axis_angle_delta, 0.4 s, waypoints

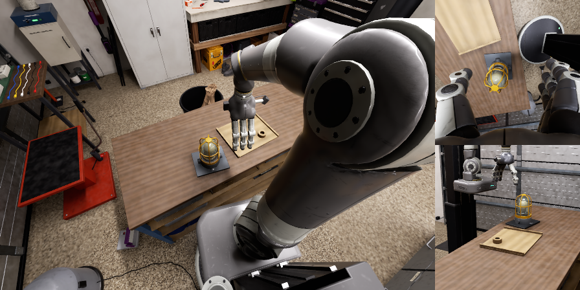R 437 -58 312, 0 0 -100, -100 8 0, 150, tips 0 -88 176, 30 86 178, 0 86 178, -30 86 178. Camera 11 139 838, 57 -14 -81, -25 -97 0

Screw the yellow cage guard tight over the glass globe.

done
